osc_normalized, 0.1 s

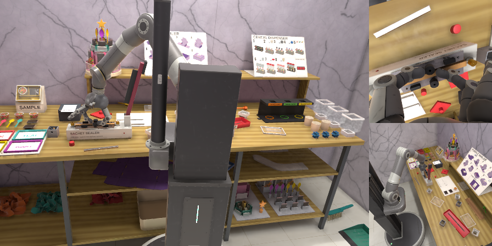R 427 497 93, 3 16 -99, 16 97 16, 23, tips 0 -25 158, 30 124 157, 0 22 160, -30 124 157. Base. Camera -1008 149 739, 91 -8 -40, -6 -100 7

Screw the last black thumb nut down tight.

[0.000, 0.000, 0.000, 0.000, 0.000, -0.019, 0.83, 0.000, 0.000, 0.000, 0.000, 0.000, 0.000, 0.000, 0.000, 0.000, 0.000, 0.000, 0.000, 0.000, 0.000, 0.000]
